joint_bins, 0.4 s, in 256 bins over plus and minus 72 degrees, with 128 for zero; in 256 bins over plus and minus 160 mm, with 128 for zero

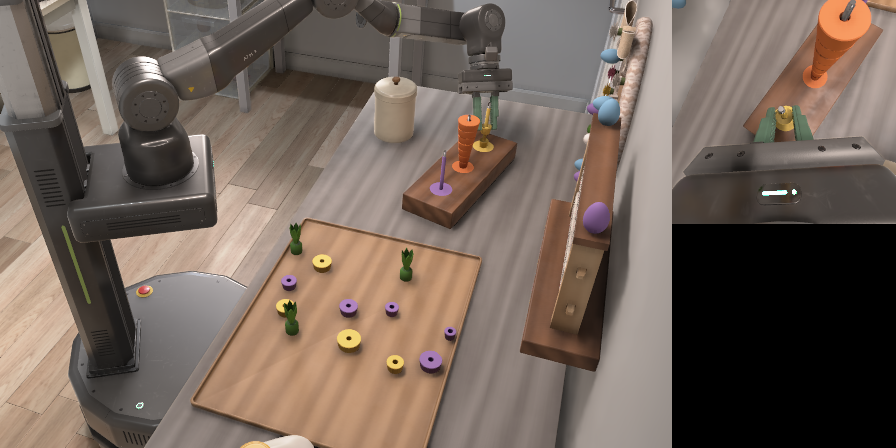R joints -11 75 31 -34 87 -67, 788 -39 102, -7 -57 -82, -99 11 0, 23. Torso joints 412. Base. Camera 229 -1293 934, 13 76 -64, 98 -18 -1

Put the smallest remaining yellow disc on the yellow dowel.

128 130 129 128 125 129 105 128 128 128 128
